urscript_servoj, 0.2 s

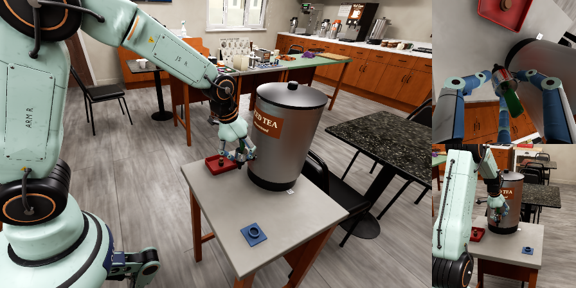R joints -4 6 109 -6 34 13, 499 25 963, 36 -2 -93, 93 -8 36, 50, tips 0 -33 146, 29 17 146, -28 16 146. Torso joints 174. Camera 211 -436 1365, 32 76 -57, 93 -37 3
servoj([-0.0740, 0.1049, 1.8953, -0.1027, 0.5913, 0.2255])
rq_move(165)
set_thumb([0.000, -0.033, 0.146])
set_index([0.029, 0.017, 0.146])
set_middle([-0.028, 0.016, 0.146])
set_torso([0.174])

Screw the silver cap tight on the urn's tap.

servoj([-0.0748, 0.1064, 1.8915, -0.1049, 0.5983, -0.2208])
